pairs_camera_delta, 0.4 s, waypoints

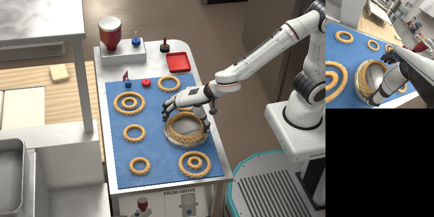R 92 60 1911, -3 70 71, -93 -27 23, 136, tips 22 -21 172, 29 154 173, 6 154 175, -17 156 170, -40 153 142. Base. Camera 2384, 1 -70 -71

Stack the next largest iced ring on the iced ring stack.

position x=-19 y=-26 z=-9 rotation rx=+0.0 ry=-1.4 rz=-1.4 thumb thumb_x=+0 thumb_y=+4 thumb_z=+2 index index_x=+0 index_y=-3 index_z=+1 middle middle_x=+0 middle_y=-4 middle_z=+2 ring ring_x=+0 ring_y=-5 ring_z=+2 little little_x=+0 little_y=-5 little_z=+3 | base forward=+0 left=+0 turn_left=+0.0
